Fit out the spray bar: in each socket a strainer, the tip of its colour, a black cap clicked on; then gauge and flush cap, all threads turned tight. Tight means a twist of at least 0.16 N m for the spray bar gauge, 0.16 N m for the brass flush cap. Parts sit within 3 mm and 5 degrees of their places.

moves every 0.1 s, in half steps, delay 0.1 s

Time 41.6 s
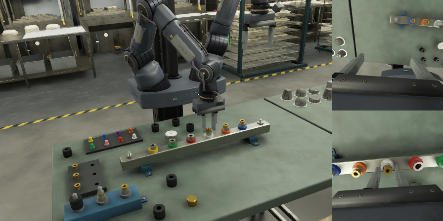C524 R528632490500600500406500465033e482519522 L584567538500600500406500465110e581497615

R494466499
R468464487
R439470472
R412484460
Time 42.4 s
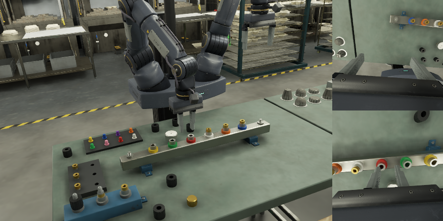C524 R505625479500600499406500465033e466515522 L584567538500600500406500465110e581497615

R400502453500500500500
R400504453
R400504453
R401506456
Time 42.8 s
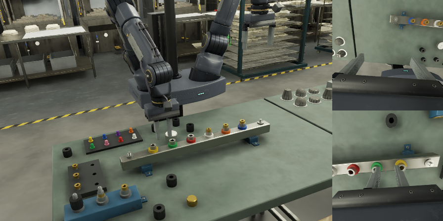C524 R486626470500600500406500465033e454516520 L584567538500600500406500465110e581497615

R397506455
R399508455
R398508453
R403510456
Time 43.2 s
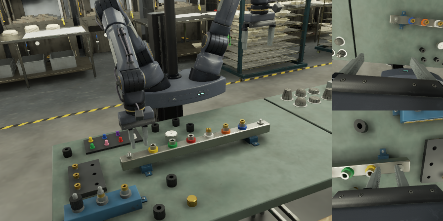C524 R463628459500600500406500465033e445520518 L584567538500600500406500465110e581497615

R399512455
R401512456500500500500
R403514456
R402516454
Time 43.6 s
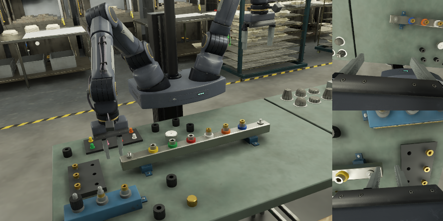C524 R442630449500600500406500465033e437527515 L584567538500600500406500465110e581497615

R405518457
R412520460
R423520467
R439522472
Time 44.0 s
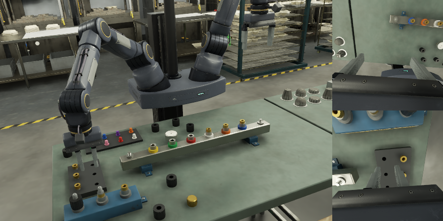C524 R423635440500600500406500465033e430538510 L583567538500600500406500465110e581497615

R453522480
R472520488
R483516494
R496508499
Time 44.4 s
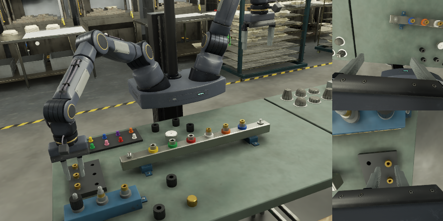C524 R414639436500600500406500465033e427548507 L583567538500600500406500465110e581497615

hold
R502498502
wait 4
R503496503
hold
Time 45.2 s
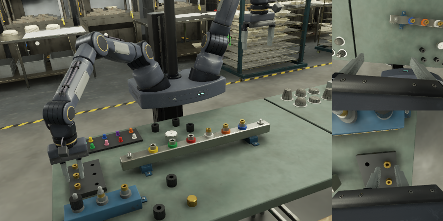C524 R414640436500600500406500465033e426549507 L583567538500600500406500465110e581497615

hold
hold
R500512502
R500526500
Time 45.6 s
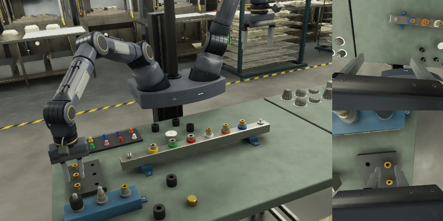C524 R414640436500600500406500465033e427549507 L583567538500600500406500465110e581497615

R502534502
R502530502
R500522502
R500516502
